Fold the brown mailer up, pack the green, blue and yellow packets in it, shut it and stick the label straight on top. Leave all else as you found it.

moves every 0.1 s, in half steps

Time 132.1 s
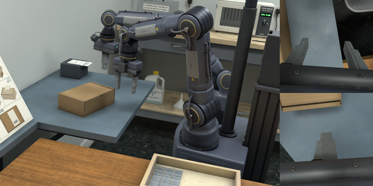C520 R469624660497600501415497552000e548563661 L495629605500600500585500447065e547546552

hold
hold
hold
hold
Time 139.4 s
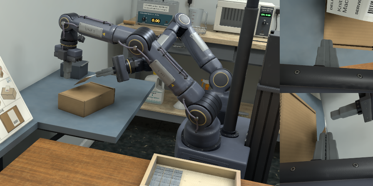C520 R461621625407526474468407520000e553572701 L432624617497600502585504447000e505572584

hold
hold
hold
R501498503
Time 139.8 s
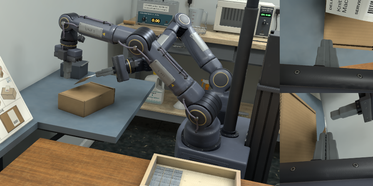C520 R461621625407526474468407520000e553572701 L432624617497600502585504447000e505572584

hold
R500498500
hold
hold
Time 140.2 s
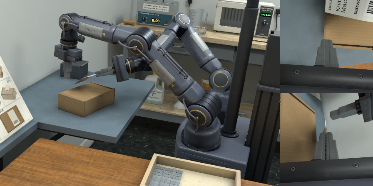C520 R461620626407526474468407520000e553572701 L432624617497600502585504447000e505572584

R505508499 L511502509
R509522496500498500500 L521506522500498500500
R515538495 L530508532
R517548492 L535512535500498500500
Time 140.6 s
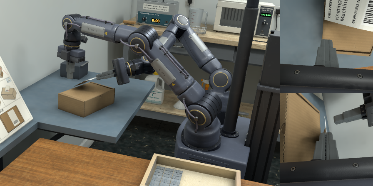C520 R462625625407527473468407520000e551574701 L435626621497600501585503448000e507570585

R517548492e471536506 L536518536
R517540492 L537524539
R512528496 L536526536
R508520495 L534526532
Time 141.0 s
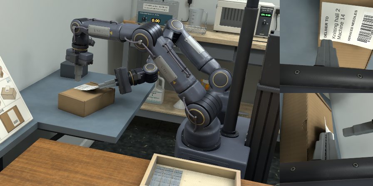C520 R465634623407526473468407520000e546580702 L443631629497600501586503449000e511567587

R504510498 L523518521
hold
hold
hold
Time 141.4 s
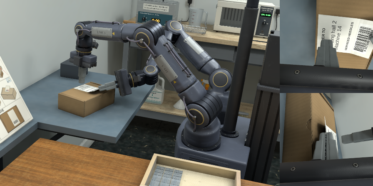C520 R465635623407526474468407520000e545581702 L445633632497600502586503449000e512566587

hold
hold
L501498498
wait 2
R508498495 L508506507
R510498495 L513516513
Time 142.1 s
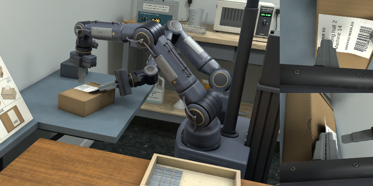C520 R465635623407526474468407520000e545581702 L445634632497600502586503449000e512566587

L512520512
R504500498 L508520502
L503522499
R503498499 L501520498
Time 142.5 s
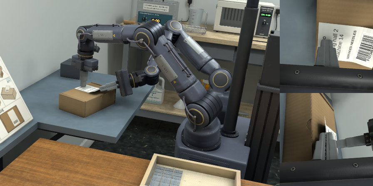C520 R466635623407526474468407520000e545581701 L447638634497600502586503449000e512566588

R503494499 L501512498
R503494499500498500514
R503494499
hold
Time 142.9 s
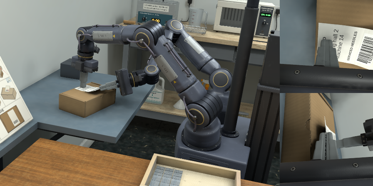C520 R466635623407527473468407519004e546580701 L447639634497600502586504449000e512567588

hold
R504498500
R514496504
R528492508
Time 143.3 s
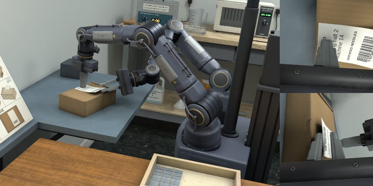C520 R468634623407526473468407519014e547579702 L447639634497600502586504449000e512567588

R546490514e525486517
R561484516500500500511e534480521 L503506499500500500512
R570468519e554460519 L507496497
R572450520502500501523e573444514 L515484490500500500526
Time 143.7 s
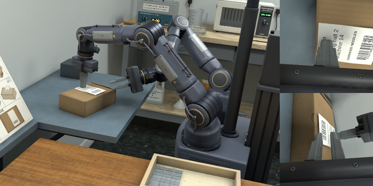C520 R479631626408527473468407520014e554574705 L447639634497600502586504449000e512566587

R564442530 L538480476
R552444534500500500526 L556486466
R538452535 L557500467
R529460529 L544510473e530474478
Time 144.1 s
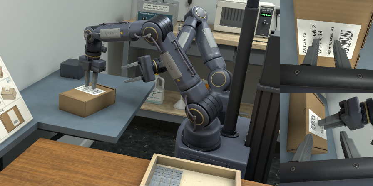C520 R490619633407526473468407519050e575562708 L457637628496600502586504449026e519559580

R517478518 L527514483
R508490507 L514514492
L504516498
L501514498
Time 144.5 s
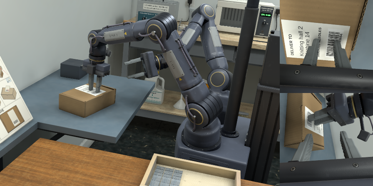C520 R492616636407527473468407519050e581559707 L460639626497600502586504449026e521557579

L501514498
hold
hold
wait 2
L501486498
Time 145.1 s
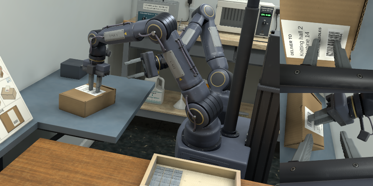C520 R492617636407526473468407519050e581559708 L460639626497600502586504449026e521557579

L498456492500500500514
L480418455
L463404414500500500519
L453418389
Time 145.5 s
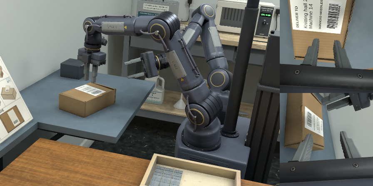C520 R492616635407526473468407519050e581559707 L455623614497600502586504449030e523555574

L455448389500500500524
L460466396
L467476412
L482488449
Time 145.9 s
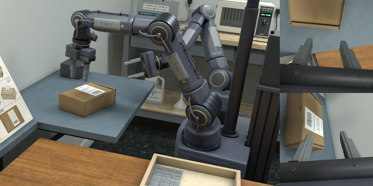C520 R492616635407527473468407519050e581559707 L447617594497600502586504449050e522556566

L495496481
L503498499
hold
hold
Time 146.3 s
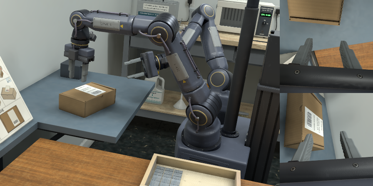C520 R492616635407527473468407519050e581559707 L446617593497600502586504449050e522556565

hold
hold
hold
hold
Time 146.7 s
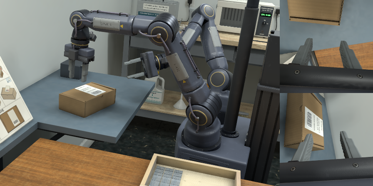C520 R492616635407527473468407519050e581559707 L446617593497600502586504449050e522556565

done
